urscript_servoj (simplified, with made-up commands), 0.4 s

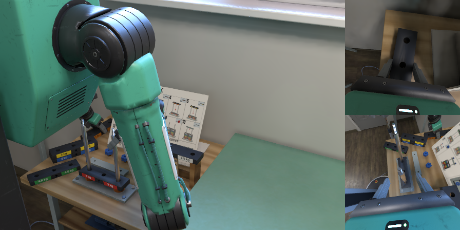R joints 2 12 -34 111 43 -78 129, 396 29 237, 1 65 -76, 100 -1 1, 74. L joints 31 18 -25 32 41 -31 -16, 704 384 17, 49 -6 -87, -11 -99 0, 56. Torso joints 913. Base. Camera -443 -647 920, 77 42 -48, 48 -88 -1
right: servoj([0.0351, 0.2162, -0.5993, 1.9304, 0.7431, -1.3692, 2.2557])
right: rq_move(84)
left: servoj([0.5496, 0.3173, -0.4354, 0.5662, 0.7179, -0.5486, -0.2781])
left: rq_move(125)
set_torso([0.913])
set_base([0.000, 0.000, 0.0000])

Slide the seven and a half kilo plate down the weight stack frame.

right: servoj([0.0329, 0.2173, -0.5995, 1.9337, 0.7421, -1.3687, 2.2561])
left: servoj([0.5339, 0.3371, -0.4260, 0.6175, 0.7604, -0.5900, -0.3081])
left: rq_move(149)
